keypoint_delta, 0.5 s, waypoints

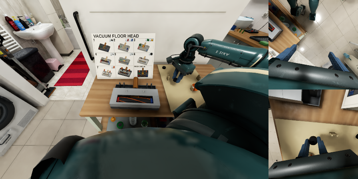R 256 365 409, 0 100 1, -31 -1 95, 27. L -357 138 83, 0 100 0, -82 0 -57, 110. Base. Head -34 49. Camera 1300, 0 75 66, 100 0 0

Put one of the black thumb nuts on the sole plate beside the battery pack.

R392488478520500529481501474 L500500500 B500500500 E500500
